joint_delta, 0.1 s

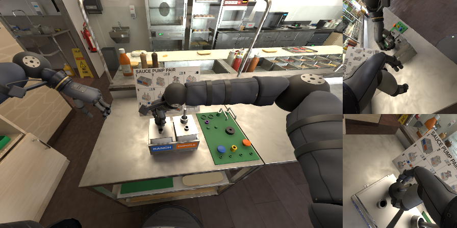R joints 99 17 -98 106 65 -62 62, 493 79 165, 0 0 -100, 81 59 0, 47, tips 15 15 125, 24 77 126, 7 78 126, -10 42 56, -22 42 51. L joints 98 76 -85 102 126 -82 -57, 441 322 232, -1 0 -100, -10 100 0, 44, tips 15 -17 124, 23 -76 126, 6 -77 125, -10 -40 66, -21 -39 59. Torso joints 648. Base. Camera 132 5 562, 71 4 -71, 6 -100 0

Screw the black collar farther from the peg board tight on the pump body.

R502500502500503498499509t500494500i500506500m500506500r500498503l500499504 L500500500500500500500499t500501500i500500500m500500500r500500500l500499499 B500500500
